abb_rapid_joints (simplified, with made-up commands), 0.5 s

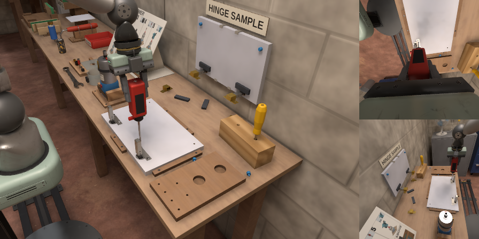R joints 49 -4 28 121 -10 59 -102, 370 -159 226, -1 -18 -98, 100 -7 1, 42. Torso joints 450. Camera 90 -778 624, 46 67 -58, 83 -56 1
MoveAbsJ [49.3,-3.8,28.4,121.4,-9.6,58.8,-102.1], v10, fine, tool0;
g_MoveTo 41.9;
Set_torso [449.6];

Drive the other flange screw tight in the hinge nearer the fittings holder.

MoveAbsJ [49.1,-3.2,28.4,123.0,-10.2,56.8,-101.4], v20, fine, tool0;
g_MoveTo 31.8;
